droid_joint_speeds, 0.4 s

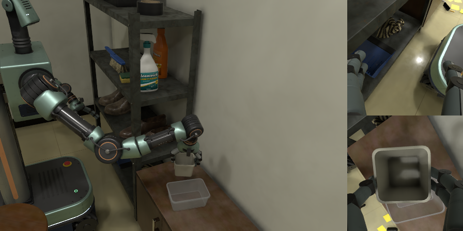R joints 39 36 66 47 -105 20, 578 -450 155, 12 28 -95, 88 -48 -4, 81, tips 0 -54 146, 12 44 147, -12 44 147. L joints -45 61 118 98 -30 18, 315 262 31, 37 -65 -67, -86 -50 1, 126, tips 0 75 145, 12 -74 147, -12 -74 147. Torso joints 327. Camera 43 -1253 929, 43 75 -49, 88 -47 5

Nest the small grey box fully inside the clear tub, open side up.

[0.28, 0.20, -0.69, -0.08, -0.01, -1.03, 0.48, 0.000, 0.000, 0.000, 0.000, 0.000, 0.000, 0.000, 0.000, 0.000, 0.00, 0.00, 0.00, 0.00, 0.00, 0.00, 0.00, 0.000, 0.000, 0.000, 0.000, 0.000, 0.000, 0.000, 0.000, 0.000, 0.000]
